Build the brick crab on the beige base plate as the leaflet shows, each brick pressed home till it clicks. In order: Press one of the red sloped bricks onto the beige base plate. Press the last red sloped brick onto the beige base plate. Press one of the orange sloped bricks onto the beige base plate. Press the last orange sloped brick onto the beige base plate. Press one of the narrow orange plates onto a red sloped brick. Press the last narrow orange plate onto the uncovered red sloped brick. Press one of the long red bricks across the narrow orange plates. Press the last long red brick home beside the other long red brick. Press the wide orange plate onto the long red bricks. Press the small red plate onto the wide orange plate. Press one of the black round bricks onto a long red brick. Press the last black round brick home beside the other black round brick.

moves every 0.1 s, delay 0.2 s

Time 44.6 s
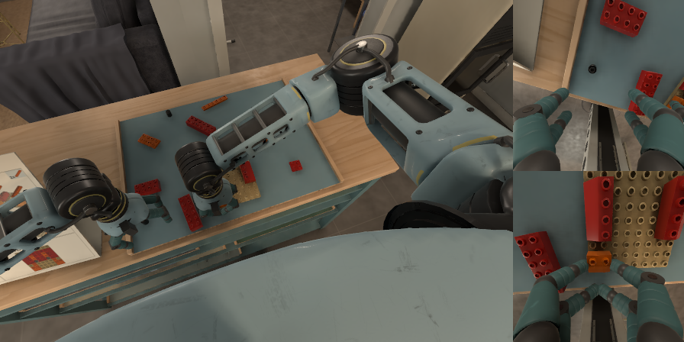C564 R472644297502600502596497528024t519481630i519521631m481505626r481495625e539564322 L432633282500600500580500560080t518548631i519452631m481452631r481548631e378580228 E481563

hold
R501509500t500526488i500459477
R501504500
R501499500
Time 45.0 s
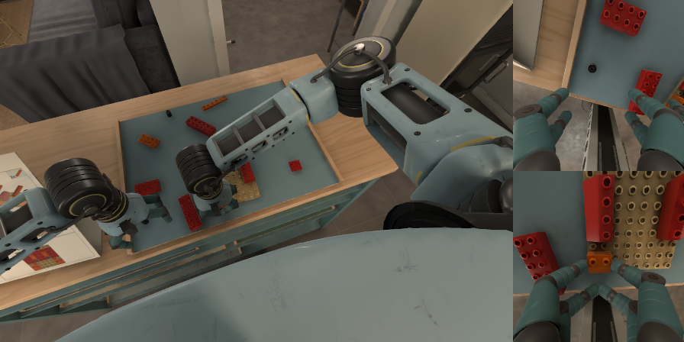C564 R472646297502600503596498528024t519481630i519522631m481505626r481495625e538565322 L432633282500600500580500560080t518548631i519452631m481452631r481548631e377580229 E481563

R501498500499500500500
hold
hold
R501499499
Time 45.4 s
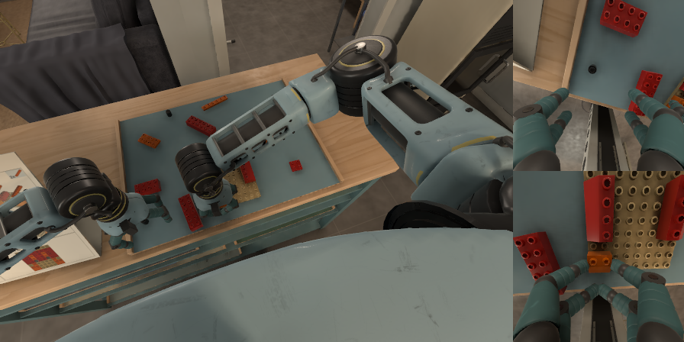C564 R472645297502600502596497528025t518481630i519522631m481505626r481495625e538565322 L432633282500600500580500560080t518548631i519452631m481452631r481548631e378580228 E481563

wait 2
R501499499t500514495i500477491m500488494r500512494 Lt500487500i500512500m500512500r500488500
R501498499t500499500i500499500m500501500r500501500
Rt500498500i500502500m500502500r500498500 Lt500487500i500512500m500512500r500488500
Rt500496500i500504500m500504500r500496500 Lt500495500i500505500m500505500r500495500
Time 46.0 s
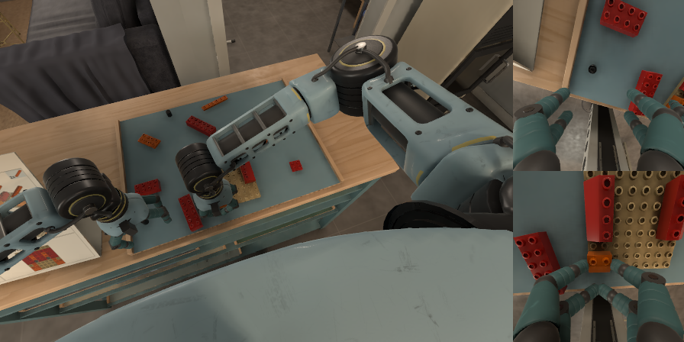C564 R472645297502600502596498528025t518481630i519522631m481506626r481495626e539565322 L432633282500600500580500560071t518543631i519456631m481456631r481544631e378580228 E481563

R501498500t500490500i500510499m500515502r500484502 Lt500497500i500505500m500505500r500495500
R501496500t500487501i500511500m500519504r500480504 L502500500t500497500i500504500m500504500r500496500
R501491500t500492501i500506500m500519504r500481504 L506500501t500494500i500510499m500510499r500490499
R502486501500501500500i500501500m500513503r500487503 L512501503t500498500i500503500m500503500r500497500
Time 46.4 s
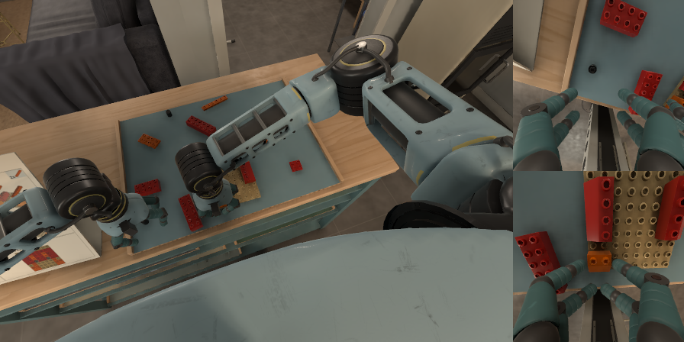C564 R472644297502600502596498528039t518474630i519529631m481514627r481487627e539564322 L432633282500600500580500560053t518534631i519464631m481465631r481535631e378580228 E481563

R505479507500508500500t500501500m500508501r500492501 L521504505t500501500i500500499m500499500r500501500
R509475516500517500500r500495501e515485505 L526508507i500497500
R514479527500531500500 L523512506
R518487535499541501500 L516512504500501500500m500499500r500501500
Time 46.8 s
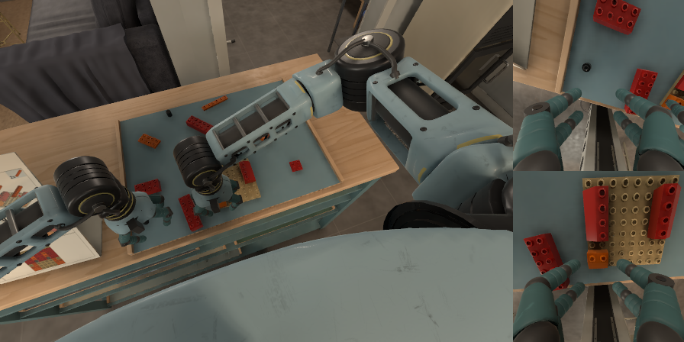C564 R473640298502600502597498524048t518468631i519532631m481529631r481471630e540563322 L436634283500600500580500560047t518532631i519469631m481469631r481531631e379582231 E481563

R521495541499548501500 L508509501
R522498543500551500500
R521499543500552500500 L502502499500500500500
R521500543500553500500
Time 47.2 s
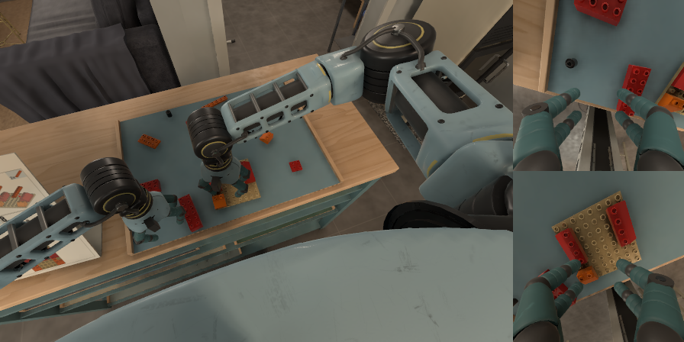C564 R478636309501600500598499480047t518469631i519532631m481531630r481469631e548560323 L440638284500600500580500559049t518533631i519467631m481467631r481533631e383586234 E481563

R521500543500552500500
R522500543501552500500
R522500543501552500500
R522500543501552500500e516498498
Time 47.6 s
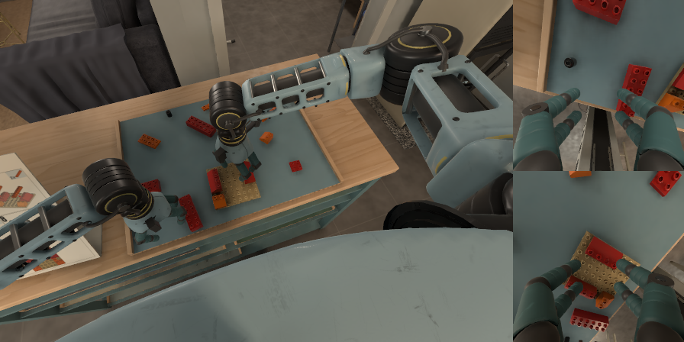C564 R485636323501600498570498429047t518469631i519532631m481531630r481469631e557561323 L441638284500600500580500559049t518533631i519467631m481467631r481533631e383586235 E481563

R522500543501552500500
R521499543501552500500
R521499543501552500500
R521500542501551500500
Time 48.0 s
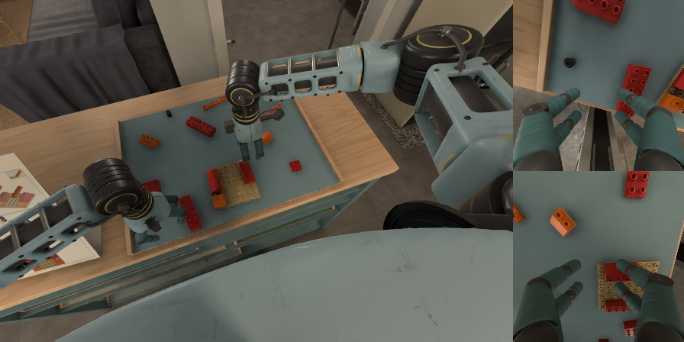C564 R492636337501600499520498402047t518469631i519532631m481531630r481469631e563560322 L441638284500600500580500559049t518533631i519467631m481467631r481533631e383586235 E481563

R520501539501547500500
R517502534501542500500
R512504525501533500500
R507506515501523500500
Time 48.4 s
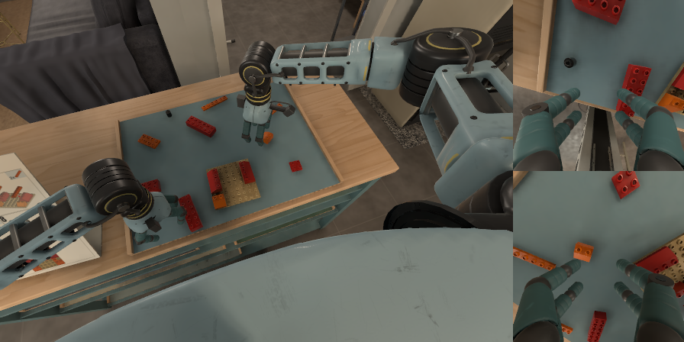C564 R498636351500600499465499406047t518469631i519532631m481531630r481469631e566561321 L441638284500600500580500559049t518533631i519467631m481467631r481533631e383586234 E481563

R504505507501513500500
R502503502
hold
hold
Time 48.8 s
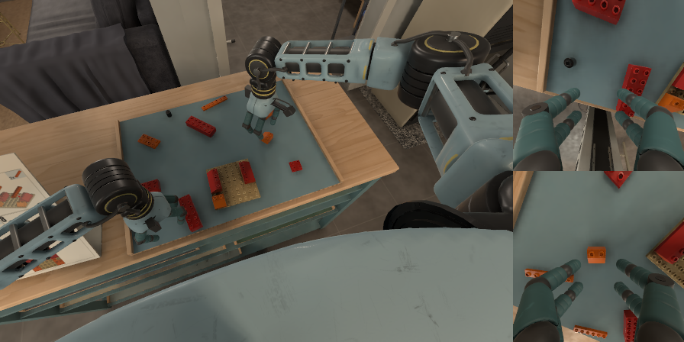C564 R501638356500600499442499419047t518469631i519532631m481531630r481469631e566562321 L441638284500600500580500559049t518533631i519467631m481467631r481533631e383586234 E481563

hold
R500506501t500498500i500501500m500502500r500498500
R499511502501501500500
R499516502
R499516501
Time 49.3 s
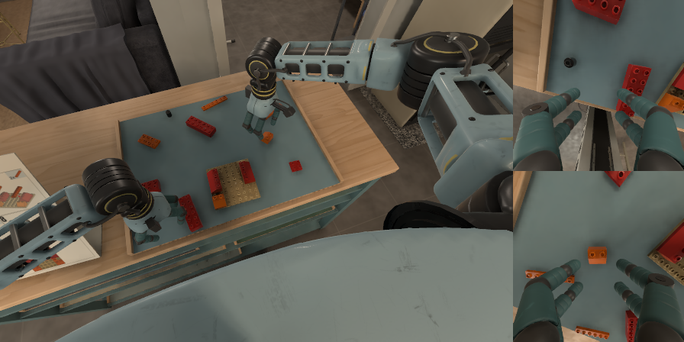C564 R501639357500600500441500419048t518468631i519532631m481531630r481468631e566562321 L441638284500600500580500559049t518533631i519467631m481467631r481533631e383586235 E481563

R500515500
R501512499
R501509499
R500506499
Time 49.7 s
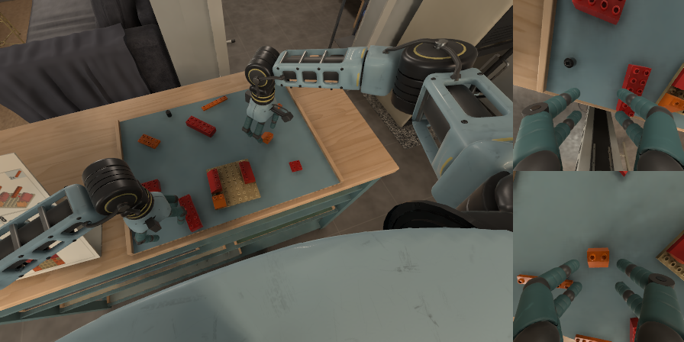C564 R501644357500600500440500420050t518467631i519533631m481532630r481467631e564565321 L441638284500600500580500559049t518533631i519467631m481467631r481533631e383586234 E481563

hold
hold
R501500499
hold
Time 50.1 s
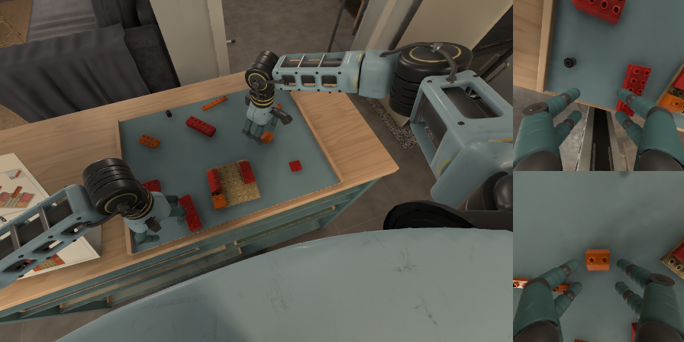C564 R501646357500600500440500420050t518467631i519533631m481532630r481467631e564566321 L441638284500600500580500559049t518533631i519467631m481467631r481533631e383586234 E481563

hold
Rt500512500i500488500m500489500r500512500
R500500499
R500501499t500512500i500488500m500489500r500512500
Rt500511500i500489500m500489500r500511500
Rt500504499i500493498m500494499r500507498
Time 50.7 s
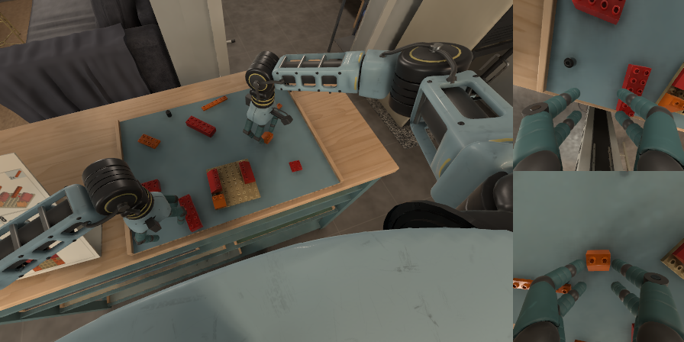C564 R501646357500600500440500420031t518476631i519524631m481525631r481476631e564566321 L441638284500600500580500559049t518533631i519467631m481467631r481533631e383586234 E481563

Rt500514494i500478490m500481492r500520491
R500499499t500523488i500464480m500470483r500531482
R501496499t500526487i500462478m500470482r500530481
R501490499t500527487i500460477m500478486r500522486
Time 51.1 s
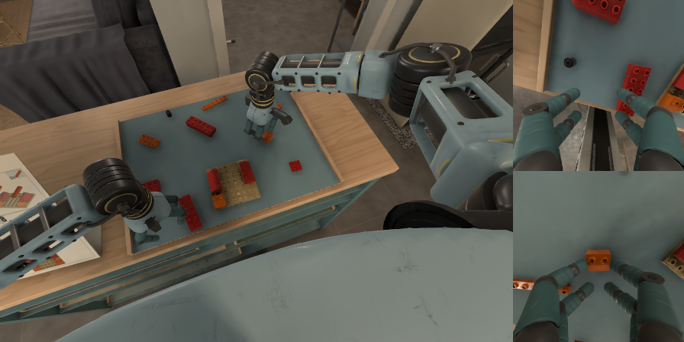C564 R501647357500600500440500420026t518479631i519521631m481512628r481490627e563566321 L441638284500600500580500559049t518533631i519467631m481467631r481533631e383586235 E481563

R501484497500498500500m500479487 L500499499
R500477491500491500500t500526488r500520487
R498473482500482500500
R497476474500470500500
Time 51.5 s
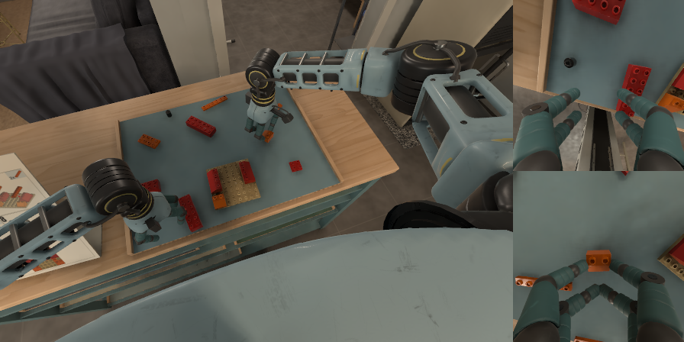C564 R501644357500600500441500419025t518480630i519521631m481506625r481496625e564565321 L441638284500600500580500559049t518533631i519467631m481467631r481533631e383586234 E481563

R497482468500461500500e509489500
R497489466499455500500e507490500
R497494465499452499500
R497497465499451500500
